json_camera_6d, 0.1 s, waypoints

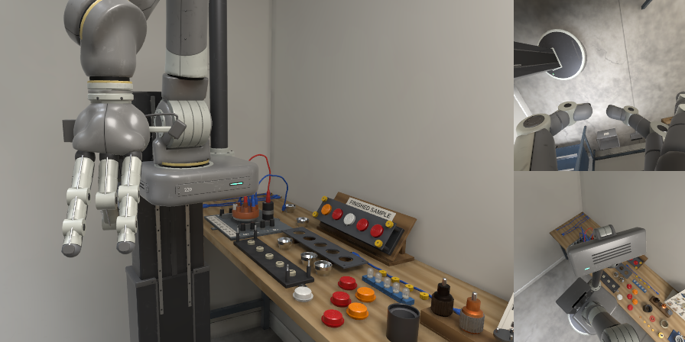R -204 76 591, -1 98 18, 16 18 -97, 21, tips 0 -23 158, 30 125 157, 0 21 160, -30 124 157. Base. Camera 558, 1 -98 -18
{"arm": {"position": [-0.204, 0.076, 0.591], "rotation": [0.988, -0.022, 0.156, 0.157, 0.181, -0.971], "gripper": 0.021, "thumb": [0.000, -0.023, 0.158], "index": [0.030, 0.125, 0.157], "middle": [0.000, 0.021, 0.160], "ring": [-0.030, 0.124, 0.157]}, "base": [0.000, 0.000, 0.000]}

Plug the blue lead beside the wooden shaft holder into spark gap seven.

{"arm": {"position": [-0.204, 0.076, 0.592], "rotation": [0.987, -0.019, 0.157, 0.158, 0.180, -0.971], "gripper": 0.021, "thumb": [0.000, -0.022, 0.157], "index": [0.030, 0.124, 0.158], "middle": [0.000, 0.021, 0.160], "ring": [-0.030, 0.124, 0.158]}, "base": [0.000, 0.000, 0.243]}
